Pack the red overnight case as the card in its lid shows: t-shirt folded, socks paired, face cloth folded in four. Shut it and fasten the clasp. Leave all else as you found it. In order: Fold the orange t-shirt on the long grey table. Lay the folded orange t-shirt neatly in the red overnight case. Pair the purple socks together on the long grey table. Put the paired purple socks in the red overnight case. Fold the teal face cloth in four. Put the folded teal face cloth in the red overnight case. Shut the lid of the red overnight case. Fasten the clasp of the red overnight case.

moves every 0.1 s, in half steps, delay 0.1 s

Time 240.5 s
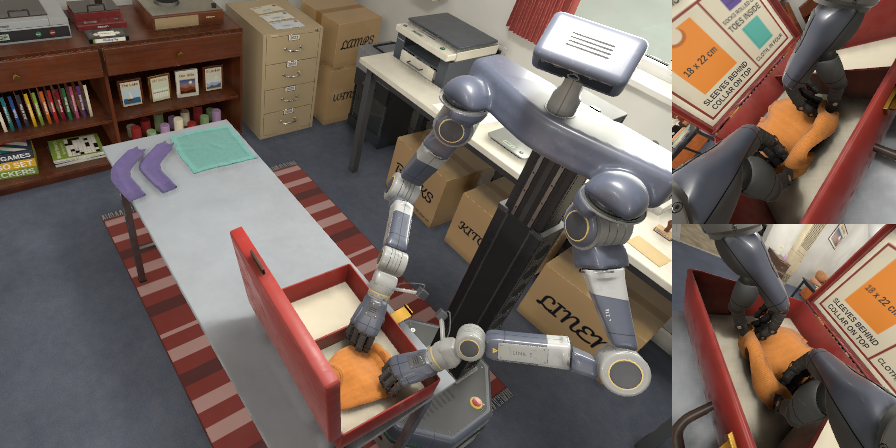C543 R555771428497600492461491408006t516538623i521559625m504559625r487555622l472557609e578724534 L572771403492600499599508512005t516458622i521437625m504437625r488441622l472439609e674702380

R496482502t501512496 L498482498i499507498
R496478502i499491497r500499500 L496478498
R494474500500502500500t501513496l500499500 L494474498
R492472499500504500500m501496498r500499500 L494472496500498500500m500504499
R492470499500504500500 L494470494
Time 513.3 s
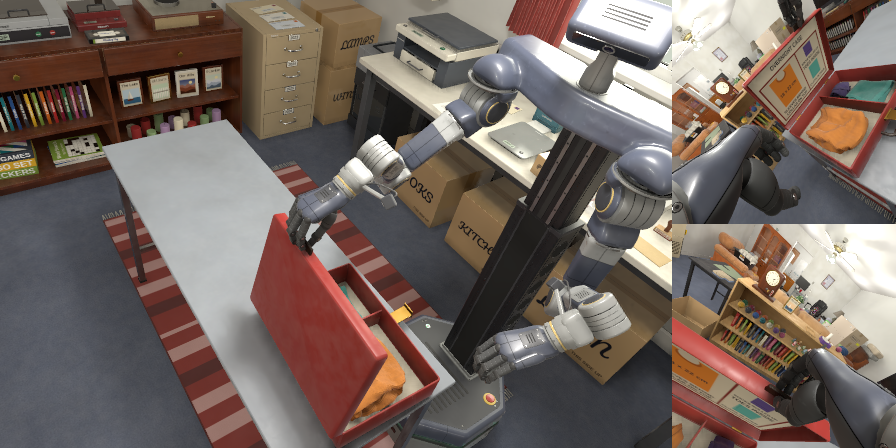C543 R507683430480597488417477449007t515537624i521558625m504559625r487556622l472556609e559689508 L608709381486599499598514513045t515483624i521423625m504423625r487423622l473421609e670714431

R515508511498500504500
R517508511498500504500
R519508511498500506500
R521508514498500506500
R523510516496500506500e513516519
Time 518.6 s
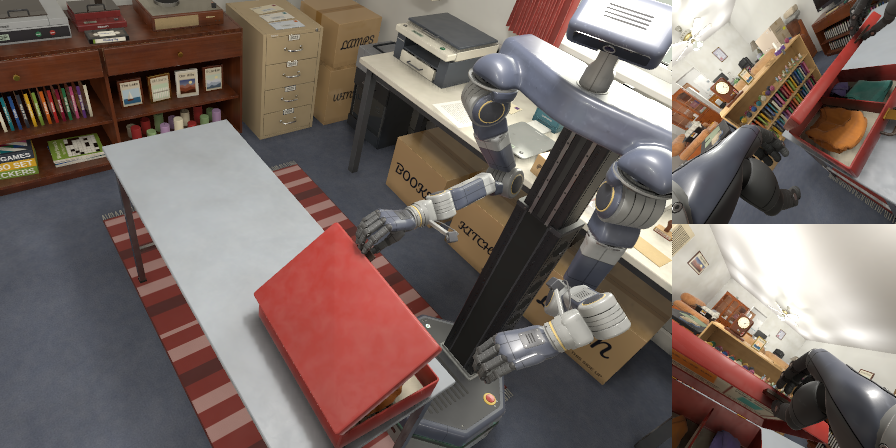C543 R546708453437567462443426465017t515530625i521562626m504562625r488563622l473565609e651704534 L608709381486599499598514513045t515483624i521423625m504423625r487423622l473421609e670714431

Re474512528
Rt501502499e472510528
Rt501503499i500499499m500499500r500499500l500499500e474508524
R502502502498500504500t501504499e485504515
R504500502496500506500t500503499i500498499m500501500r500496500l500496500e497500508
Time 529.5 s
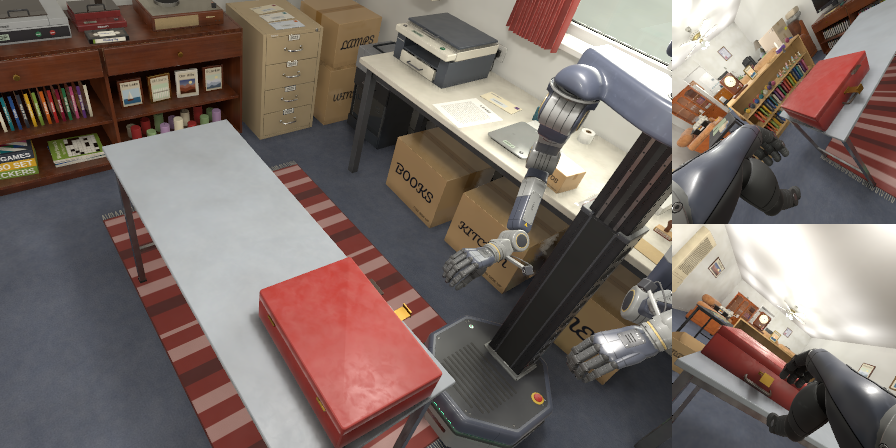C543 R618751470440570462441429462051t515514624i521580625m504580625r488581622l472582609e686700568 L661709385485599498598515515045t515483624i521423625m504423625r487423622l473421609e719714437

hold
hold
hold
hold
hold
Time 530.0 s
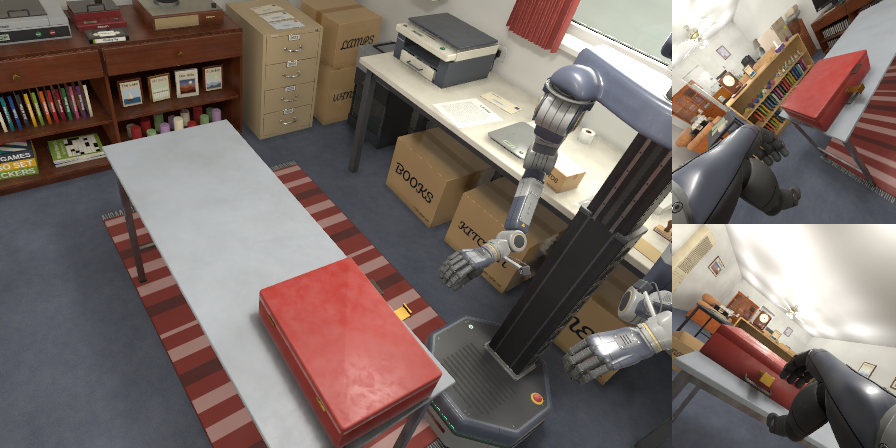C543 R616752470440571462441429462051t515514624i521580625m504580625r488581622l472582609e685700568 L659709385486599498598514515045t515483624i521423625m504423625r487423622l473421609e718714437

hold
hold
R498502504i500501500 L500500504500500500500
Rt513505501i500510500m500503501r500501500
Rt539525496i502528496m500521502r499510501l500503499 L502500504
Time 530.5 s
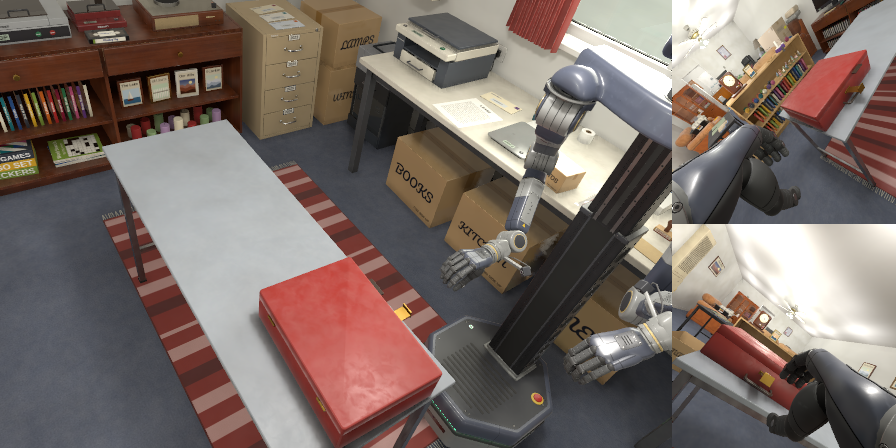C543 R616752470440571462441429462052t515514624i521580625m504580625r488581622l472582609e685700568 L659709385486599498598514515045t515483624i521423625m504423625r487423622l473421609e718714437

Rt553548480i504545486m500540498r498528499l496514496
Rt541565463i505547478m501556485r496548488l492525490
R500504506t506568454i504535477m501551476r496550477l490532481
Rt487548466r497534479l492525481
Rt485524483i501508492l495516486
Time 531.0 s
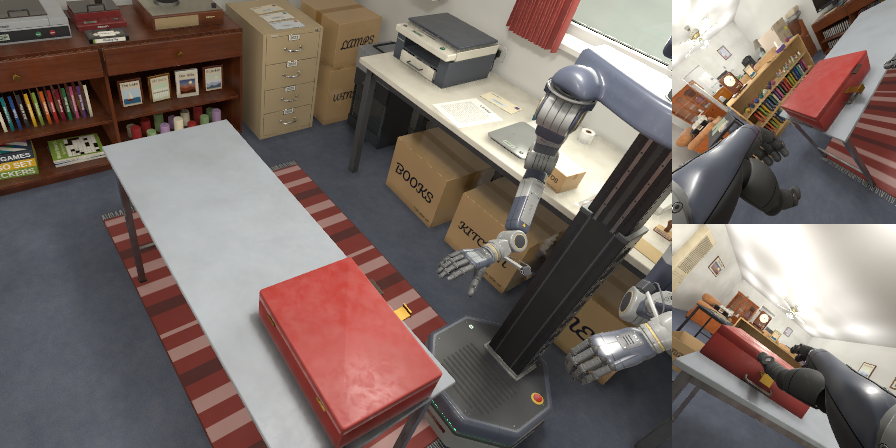C543 R616752470440571462441429462038t570589584i526638603m504645610r483634607l463612596e685700568 L659709385485599498598515515045t515483624i521423625m504423625r487423622l473421609e718714437

Rt493507495i500503496m500505495r499506494l498507493
Rt496502500r500503497 L498502504
R500506504t497501501 L487502509m500501500
R500510504500500498500i500501499r500501499l500499501 L477504514t500499500i500501500m500502500r500501500l500501500
R500514504t499501499l500502497 L471506516500498500500t500495500i500502500m500501500
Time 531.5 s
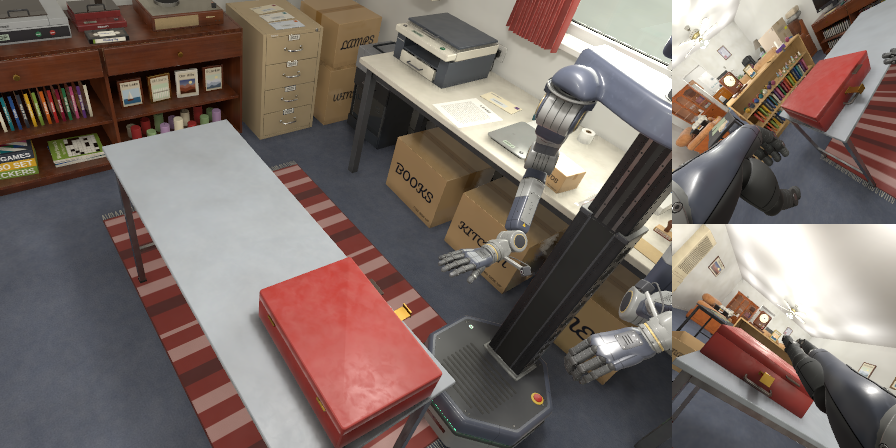C543 R616752470441571462441429462030t556603575i527643597m504654602r483645598l461621588e685700567 L657709386485599499598515515044t515483624i521423625m504423625r487423622l473421609e718714437

R500514504502500498500t499501499 L466506520t500498500m500502500r500502500
R500516504502500496500 L460508521498498500500t500494500i500503500r500502500l500502500
R500518504t501500500 L454510525498496500500t500499500m500502500r500502500
R500522502502502496500t499500500 L448512526t500495500i500502500r500502500l500503500
R498524502502502496500 L442514530500496498500t501487497i500507499m500504499r500504500l500504500
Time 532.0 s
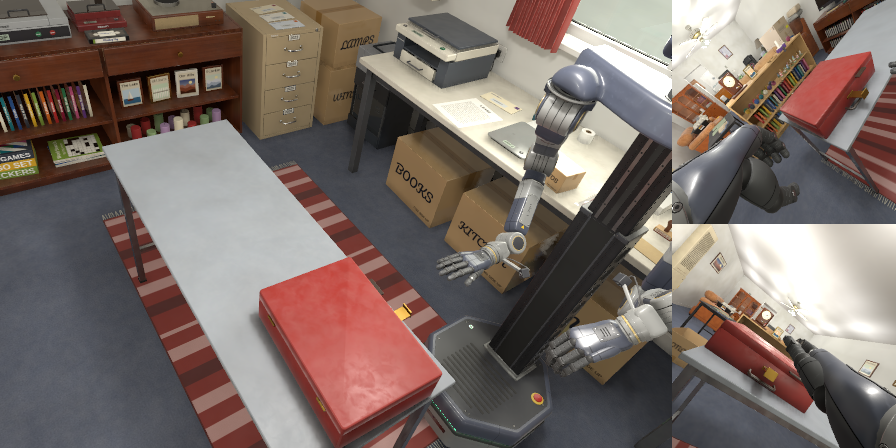C543 R616756470442573463439432461030t556604574i527644597m504654602r482645597l461620588e685701566 L647711391485599498597515517037t515478624i521427625m504426625r487426622l473423609e718714437

R498526502502500494500t497501500 L433516533t500499500i500501500m501500500
R500528504502500494500t499500500 L425520537500496500500t500492498i500505499m500503499r500505500l500505500
R498530502504500494500 L419524538500494500500t499504502i500500501m500501501r500502500l500502500
R498532502505502492500 L415528540500494500500t499500501i500503500m500504500r500505500l500504500
R498532502505502492500t501500500 L411530540t500501502i500503501m500504501l500503500
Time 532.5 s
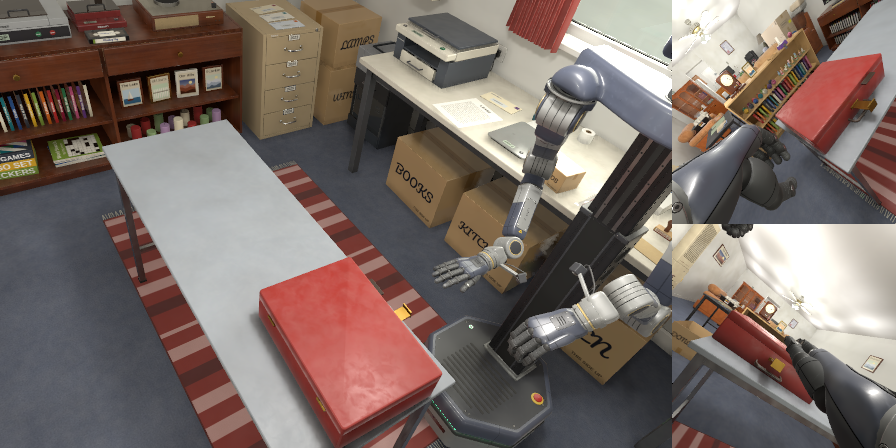C543 R616763469446577466435436459030t555604574i527644597m504654602r482645597l461621588e684703563 L627716399487599497597514521026t515472624i521431625m504429625r487431622l473429609e713713431

R498534502505500492500 L411532540500496500500t500497500i500505500m500505500r500505500l500505500
R496534500503500492500e502512472 L411536540500494500500t500496500i500504500m500505500r500504500l500504500
R496534502503502492500 L409538539498494502500t500495500i500506500m500505500r500505500l500505500
R496532502505502492500 L411538540500494500500m500505500l500504500
R496532500507500490500 L413536538500494498500t500496500i500505500m500505500r500504500l500504500
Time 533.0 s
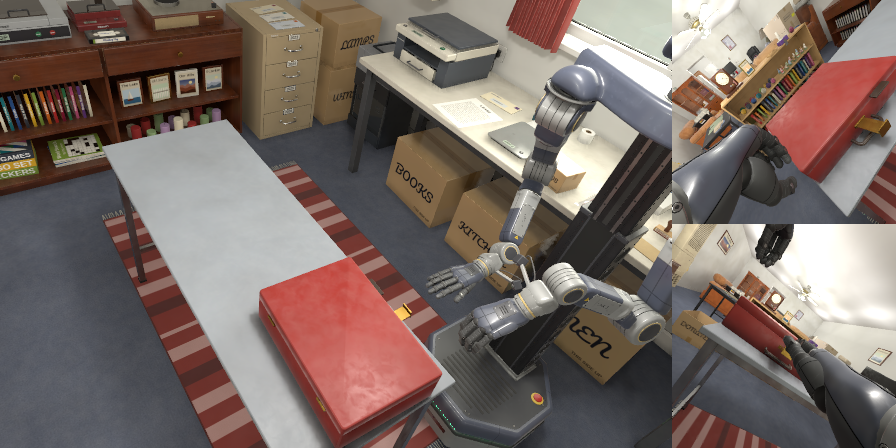C543 R615772468452582470429443457030t556604574i527644597m504654602r482645597l461621588e683705559 L602726409487599496596514525016t515468625i521438626m504436625r487438622l472436609e701710424

R492530499507500490500 L413538534500494498500t500498499i500502499m500501499l500503500
R490528499505500490500 L417538532t501490497i500506498m500502499r500503500l500503500
R488524497505500490500 L428538529502496500500t500498500i500502500m500502500
R488522497505500490500 L440538522502496498500t500496499i500501500m500501500r500503500l500503500
R488518495505500492500 L457536515500496498500t501489496i500505498m500503499r500502500l500502500
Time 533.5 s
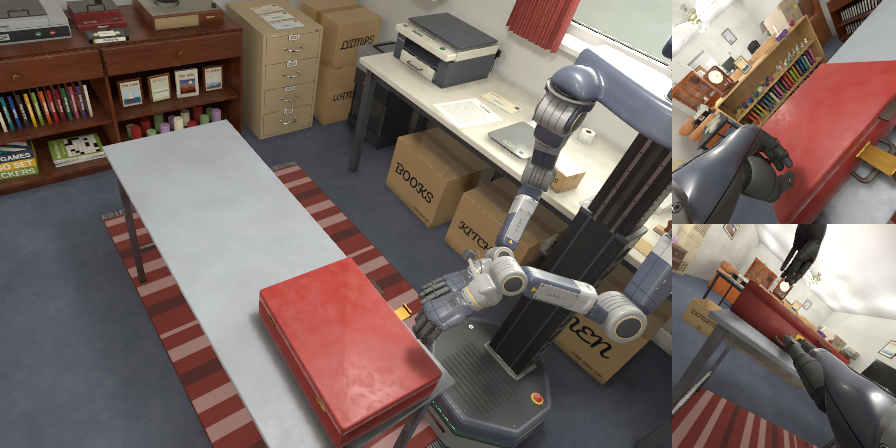C543 R613779467460588476425453454030t555604574i527644597m504654602r482645597l461621588e683708554 L581735417489599496595512530004t516462623i521444625m504441625r487442622l472440609e684703421

R490516495502500494500 L469534512500496500500t499498501i500503501m500504501r500505500l500505500
R488512497502500494500 L479532508t499501502m500503501r500505500l500506500e503498490
R488510497 L487532507t499503502i500502501m500503501r500505500
R488510497500500498500 L492530503t500498501i500504500m500505500
R488510497500500498500 L494530504t500497500m500505500
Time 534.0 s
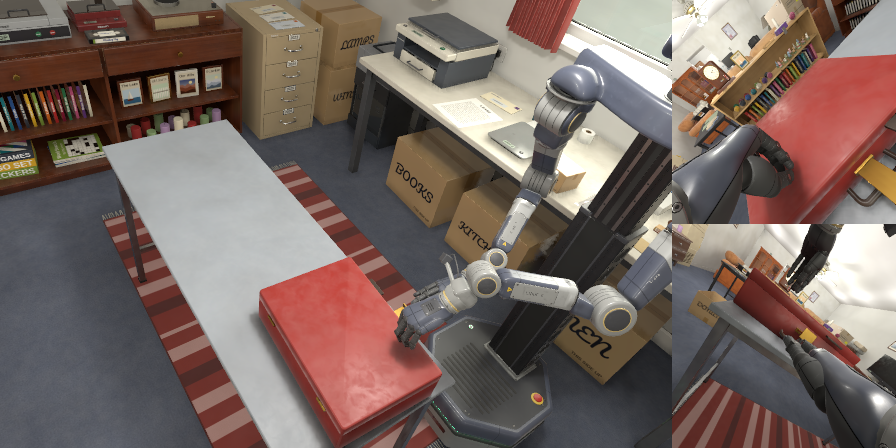C543 R610782465464591479422458453030t555604574i527644597m504654602r482645597l461621588e682709549 L574744419490599496594511531000t515460624i521447626m504445625r487449622l472447609e679700422

R490506499500500498500 L496520504t501492497i499506498m500502499
Lt502482493i499511496m500504498
Lt503478490i499513494m500505497
Lt502485494i499510496m500503498
Lt501495499i499505498m500501500
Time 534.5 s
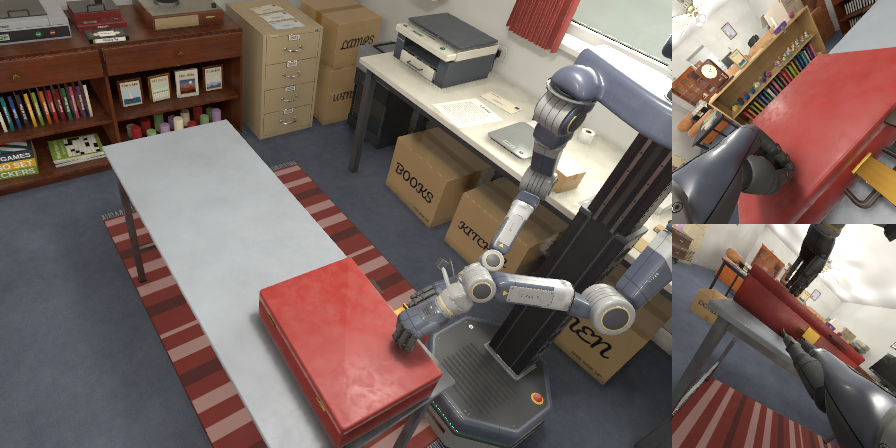C543 R609783464465591479422460453030t555604574i527644597m504654602r482645597l461621588e681710548 L574747419490599496594511531000t514455623i522448626m503449624r487449622l472448609e679700422

Lt501499500i499503499m501500501
Lt501499499m501500500
R500506506 L496504504i500503499
hold
hold
L500502504
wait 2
R496504502
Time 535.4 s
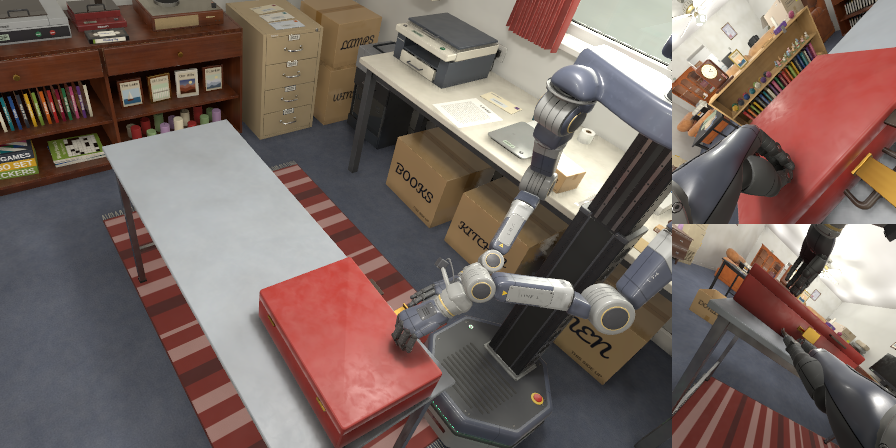C543 R609783464465591479422460453030t555604574i527644597m504654602r482645597l461621588e681710548 L573747419490599496594511531000t514457623i522448626m504448625r487449622l472448609e679700423

R494506500 L498504504
R492508497 L498506504
R492508497 L500506504
R490506497 L500506502
R488506495 L500508502500500498500
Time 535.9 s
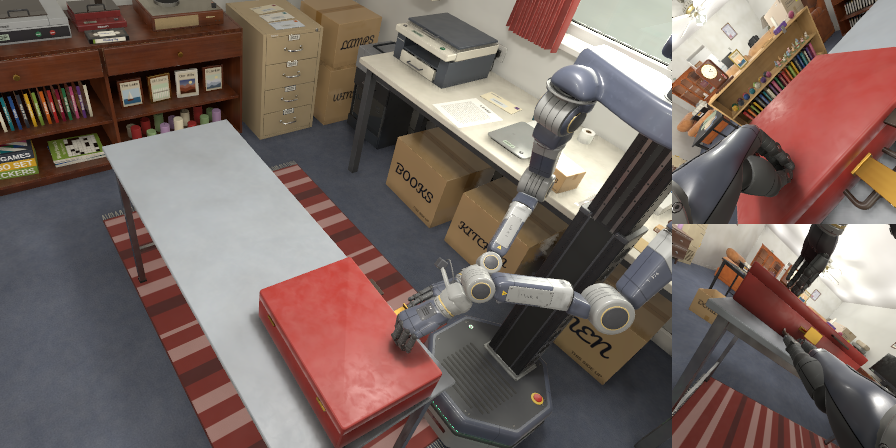C543 R607784462465591479422460453030t555604574i527644597m504654602r482645597l461621588e679711547 L573748419489599496594511531000t514457623i522448626m504448625r487449622l472448609e679700423

R486506495 L500510502t501487495i499508497m500503499
R482506493 L500512502t503476489i498515494m500506497
R479504490 L500514502t504470483i498518491m500508496
R479500490 L500514504t504472484
R482498495 Lt505474485m501508496
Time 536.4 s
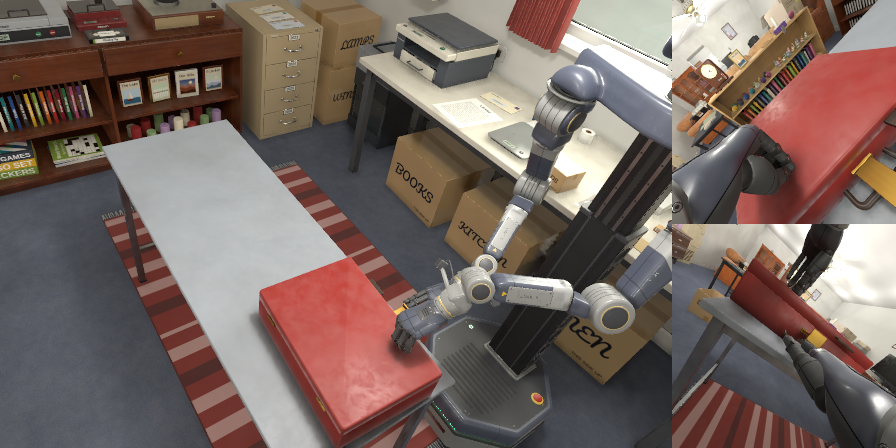C543 R602784459465591479422460453030t555604574i527644597m504654602r482645597l461621588e675712544 L573748419489599496594511531000t512451621i519449625m503448625r487449622l472448609e679700423

R490492497 L502516500i500518492
R496480502m500501499 Lt508474486
R500474504
R498474502m500501498e512498497 Li498518491
R496476502m500499500 Lt505477487i498515492m500508496
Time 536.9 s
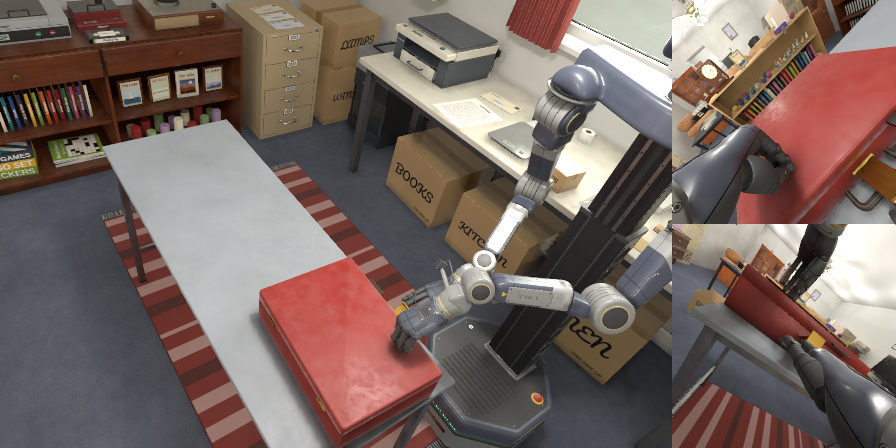C543 R601778458466592479422460453029t555604574i527644597m504653603r482645597l461621588e678711543 L573748419489599496594512531000t513450621i522450625m504448625r487449622l472448609e679700423

R492478501m500500499 Lt504485493i499511496m500505498
R492482499m500502498l499502497 Lt502494497i500506498m500503499
R492484497m500501499 Lt502502500i501501500m500500501
R490488497m500501498 Lt500505501i499499500m500499501
R490490497m500501498 Lt500502499
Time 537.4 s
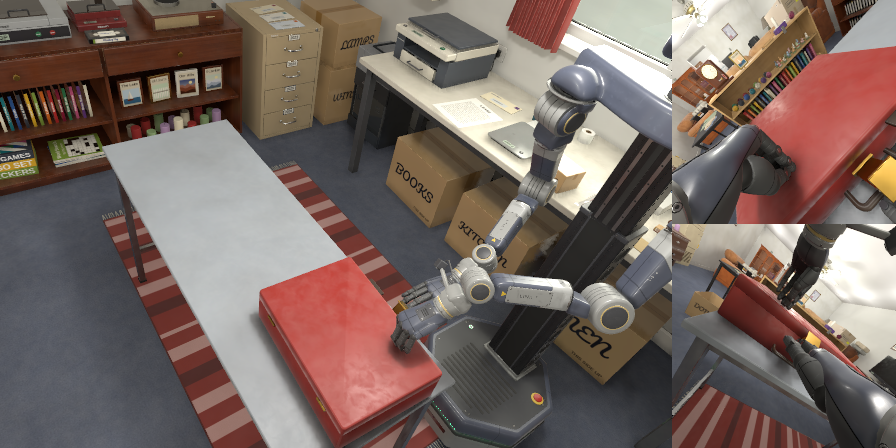C543 R599773457465591479422459453029t555604574i527644597m504652603r482645597l461620588e679711543 L573748419489599496594512531000t513454622i523451625m503449625r487449622l472448609e678700423

R490492497m500501498 Lt502490496i499505498m500502500
R492494499m500501500 Lt504478490i498511495m501505498
R492494499 Lt505471485i498515492m501508496
R492496499 Li497513493
R494498500m500502498 Lt506475486
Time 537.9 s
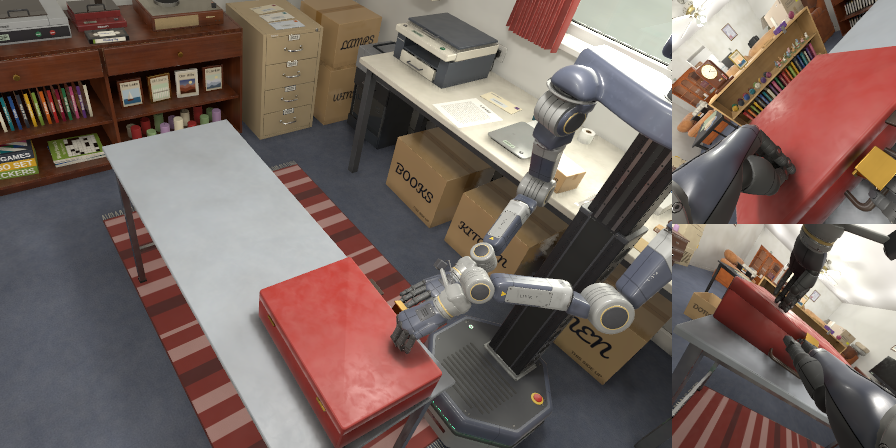C543 R597771456465591479422459453029t555604574i527644597m504652603r482645597l461620588e678712542 L573748419489599496594511531000t511450620i519454624m503448624r487449622l472448609e679700423

Lt508476487i501513493
Rm500503497 Lt509475487
Rm500503496 L502514502
Lt507479488i501512494m502508497
Rm500501498 Lt505487493i501507497m501506498
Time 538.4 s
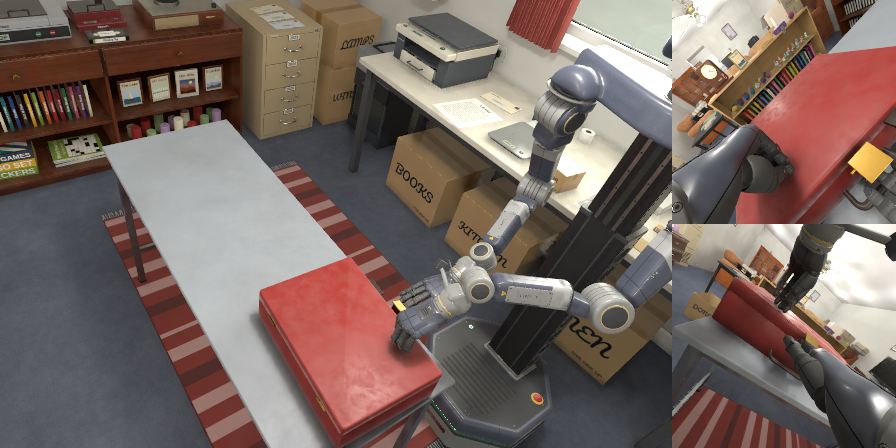C543 R597771456465591479422459453030t555604574i527644597m504654601r482645597l461620588e678712542 L573748419489599496594511531000t511449621i519453624m502447624r487449622l472448609e679700423

Lt504495497i503503500m501503500
R498502504 Lt503503500i505498501m501501501
Rm500501498 Lt501505501i502497502
R498502504 Lm500499501
Rm500501498 Lt500504500
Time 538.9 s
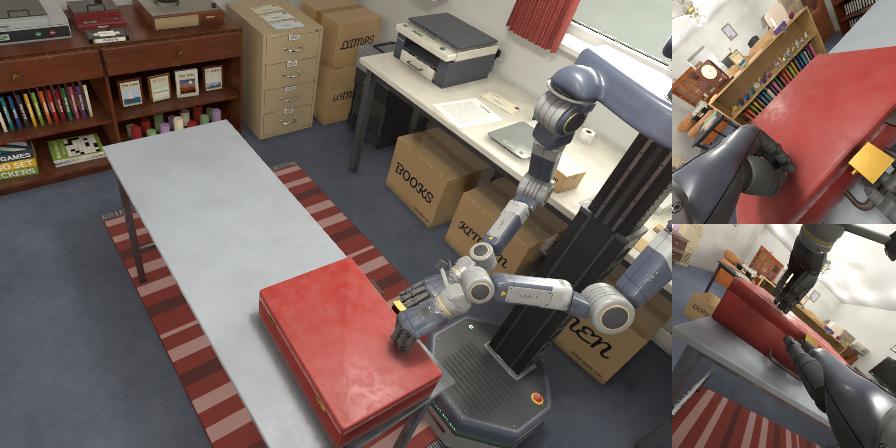C543 R597771456465591479422459453029t555604574i527644597m504652605r482645597l461620588e678712542 L573748419489599496594511531000t513451621i523453624m503448625r487449622l472448609e679700423

Li501497501
Lm499499502
R498500502 Lt499503501i502496502
hold
R496498500 L504516502m500498502
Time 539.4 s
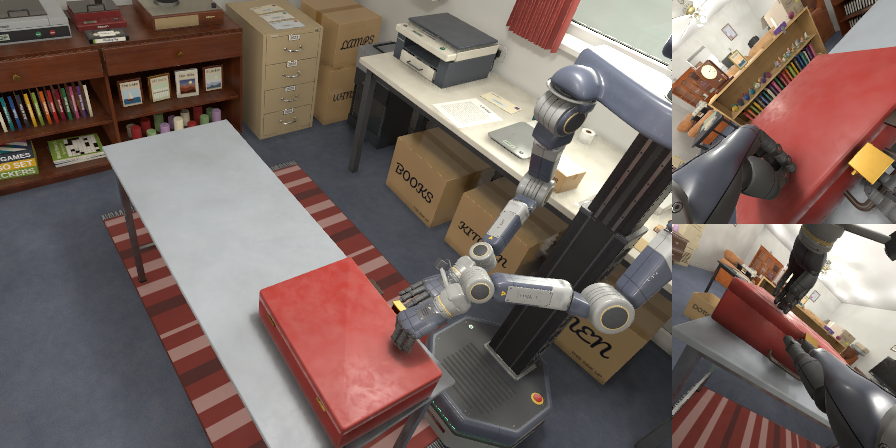C543 R597770456465591479422459453028t555604574i527644597m504650606r482645597l461620588e678712542 L573748419489599496594512531000t512453620i524450626m502448625r487449622l472448609e679700423

R494498500
R492498499 L504518502
R490498499
R488498497m500504495 Li500499500
R488498497m500504494 Lt499502500
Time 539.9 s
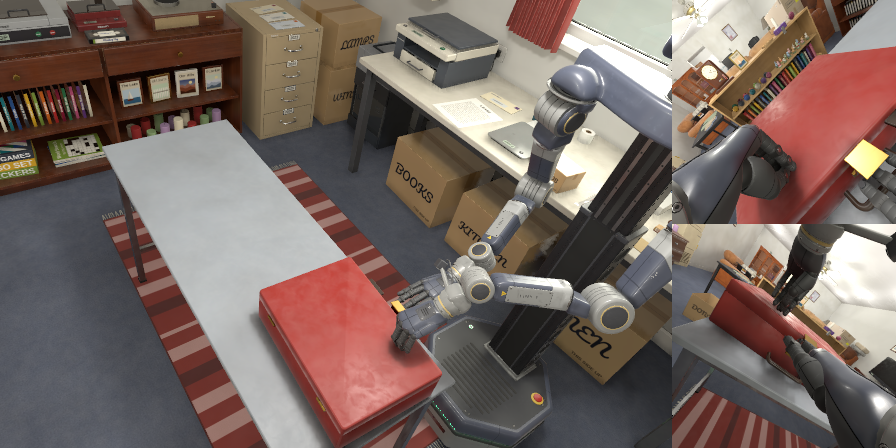C543 R595769455465591479422459453028t555604574i527644597m505650607r482645597l461620588e676712541 L573748419489599496594512531000t512454620i524451625m503448625r487449622l472448609e679700423

R488498497m500504493
R490500499m500505493
R490500499m500505492
R488500497m499505491
R486500497m499506490
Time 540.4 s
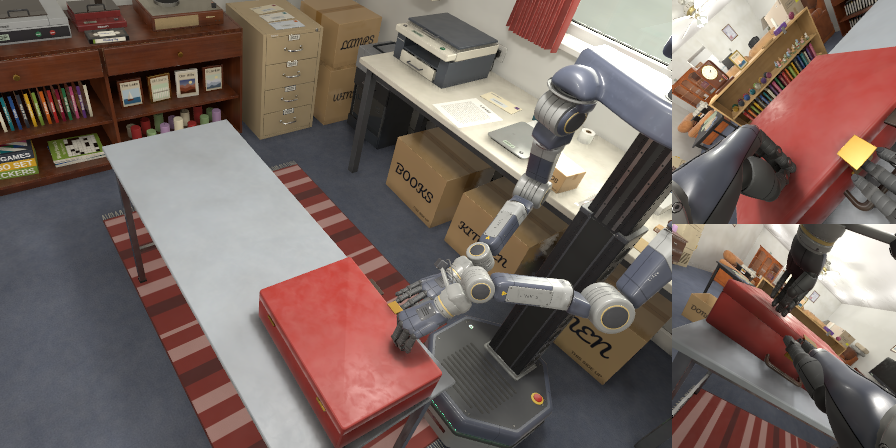C543 R594769454465591479422459453028t555604574i527644597m504650607r482645597l460621588e675713541 L573748419489599496594512531000t512455620i523453625m503447625r487449622l472448609e679700423

Rm500506490
Rm500507490
Rm500509488
R490500499m500510488
Rm499508492
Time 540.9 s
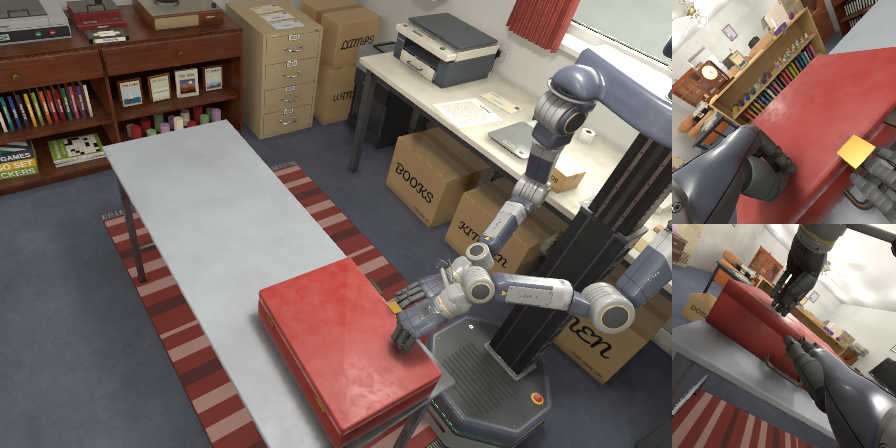C543 R593769454465591479422459453028t555604574i527644597m505650602r482645597l460621588e674713541 L573748419489599496594512531000t511455620i523453625m503447626r487449622l472448609e678700423

Lm500500501
Rm499508493
Li500497501m500501500
Rm500509490 L504522504
Rm500508491 Lt501500501
Rm500508492l500499501 L506524504
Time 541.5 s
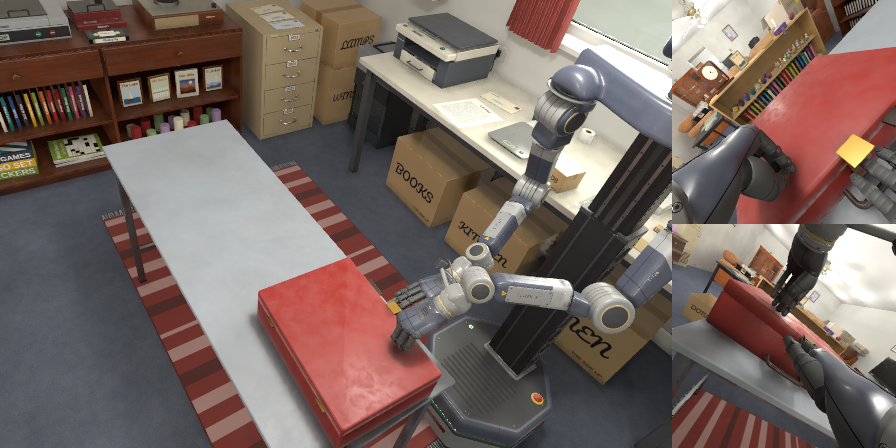C543 R593769454465591479422459453028t555604574i527644597m504651604r482645597l460621588e674713541 L572748419489599496594512531000t511455620i523452625m502447625r487449622l472448609e678700423

R488498497l500502497 L508526505
R486498497m500508491 Lt501500500m501502500
R484496495m500507491 Li500499500
R484496495m500506492 L508528505
R482496495m500507491
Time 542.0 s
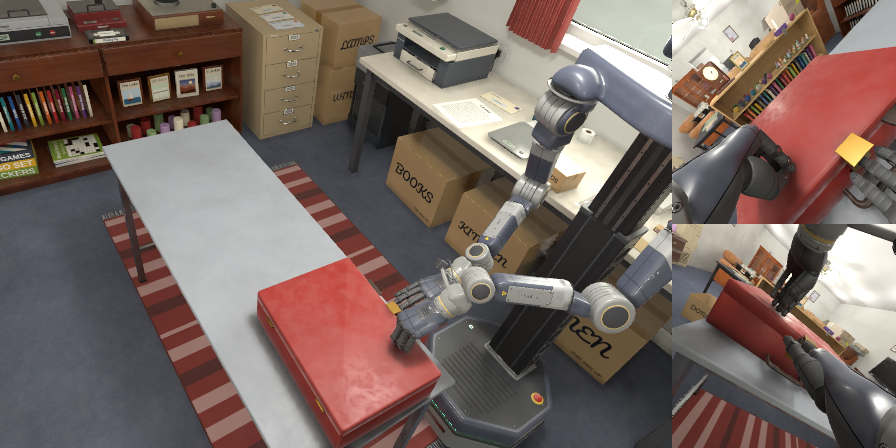C543 R593769453465591479422459453028t555604574i527644597m504650606r482645597l461621588e674713540 L573748419488599495594513531000t511455620i523452625m503446625r487449622l472448609e679700423

Rm500509488
R484498495m500511486
Lm501504500
hold
R488498497m501511486
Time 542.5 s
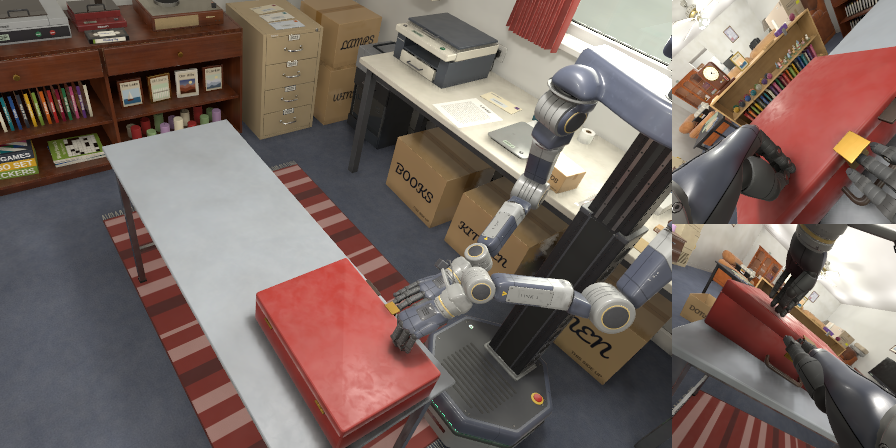C543 R592769453465591479422459453028t555604574i527644597m504650605r482645597l461621588e673713540 L573748419488599495594513531000t511455621i522453625m503445625r487449622l472448609e679700423

Rm501512485
Rm501512484
Rm501512484
Rm501511484 Lm500504499
Rm501510484
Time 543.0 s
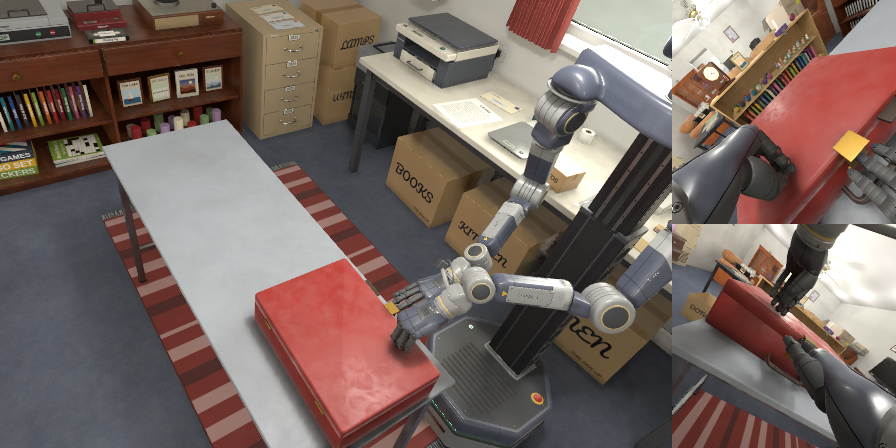C543 R592769453465591479422459453030t555604574i527644597m504654602r482645597l461621588e673713540 L573748419488599495594513531000t511455621i522453625m503446625r487449622l472448609e679700423

Rm501507489
Rm501510484
R492496497m501507489 L508526505i501497501
R494496500m501510484 L508524505
R498498502m501507489 L506522504
R502500504m501509485
R506500506m501506489l500499501 L504518504
R507500509m501505489l499502497
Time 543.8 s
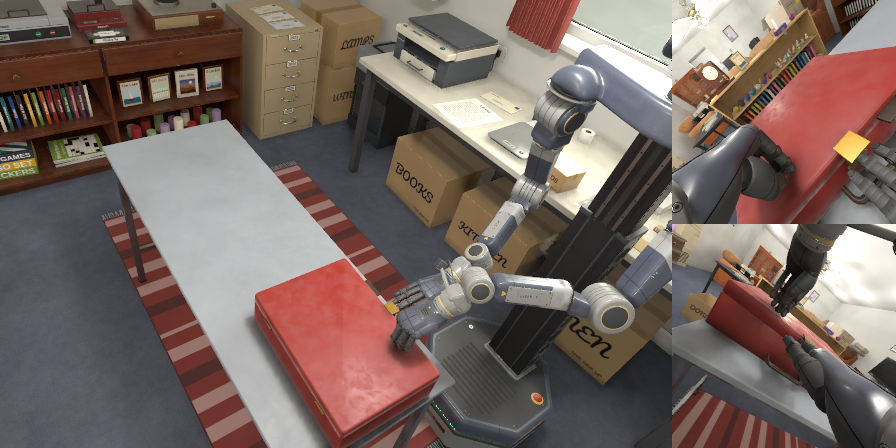C543 R593769454465591479422459453031t555604574i527644597m505657597r482645597l461621588e674713541 L572748419488599496594512531000t511455621i523452625m503447625r487449622l472448609e679700423

R507498509m501505490 L506516504
R506498506 Lt501499500i500499500
Rm500502494
Rm500504494 L506516504
Rm500504495
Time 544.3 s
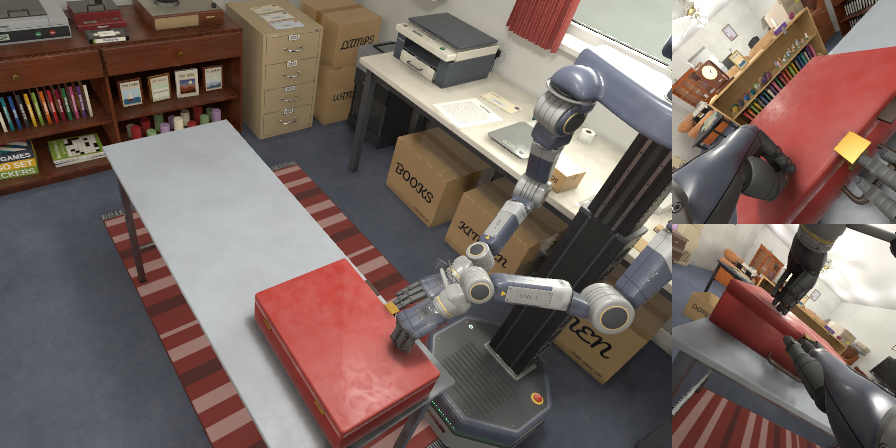C543 R594769454466592479421460453031t555604574i527644597m505657594r482645597l460621588e675712541 L572748419489599496594512531000t511456621i523453625m503447625r487449622l472448609e679700423

Rm500504496
Rm499503497 L504512504
Rm499503497 L502502506
Rm499502498 L497492508
Rm500502498 L489486511500502500500
